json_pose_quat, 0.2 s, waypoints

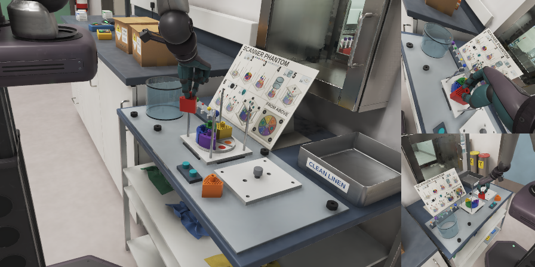R 412 27 993, 4 4 -100, 74 67 6, 7, tips 16 36 124, 24 58 125, 7 58 125, -10 42 56, -22 42 51. Base. Camera 48 -814 1317, 39 81 -44, 91 -41 6
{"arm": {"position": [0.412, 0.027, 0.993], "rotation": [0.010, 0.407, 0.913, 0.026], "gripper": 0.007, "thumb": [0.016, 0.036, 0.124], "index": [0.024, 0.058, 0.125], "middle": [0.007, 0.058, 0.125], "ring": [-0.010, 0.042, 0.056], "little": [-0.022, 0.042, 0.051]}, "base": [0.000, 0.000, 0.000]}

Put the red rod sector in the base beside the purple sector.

{"arm": {"position": [0.454, 0.016, 0.987], "rotation": [0.014, 0.566, 0.824, 0.023], "gripper": 0.000, "thumb": [0.016, 0.046, 0.121], "index": [0.023, 0.053, 0.124], "middle": [0.006, 0.054, 0.123], "ring": [-0.010, 0.042, 0.057]}}
